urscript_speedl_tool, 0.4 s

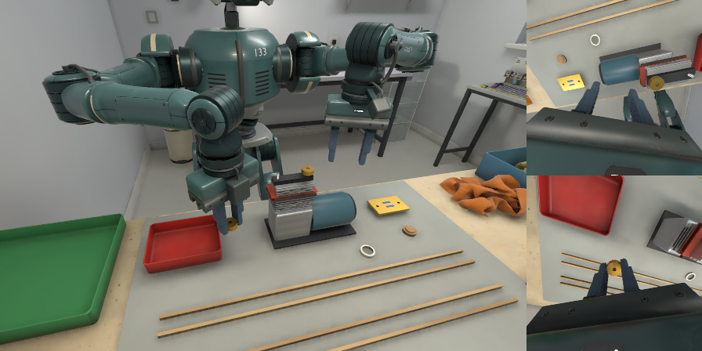R -60 330 334, 2 100 1, 72 -2 70, 23. L 175 261 456, 1 100 1, -98 1 21, 50. Base. Camera 1279, 0 56 83, 100 0 0

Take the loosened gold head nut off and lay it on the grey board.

speedl(in_tool([-0.007, -0.087, 0.185, 0.02, 0.00, 0.67]), a=5) # right
rq_move(222) # right
speedl(in_tool([0.045, 0.145, -0.002, 0.00, 0.02, 0.32]), a=5) # left
rq_move(138) # left
set_base([0.000, 0.000, 0.000])
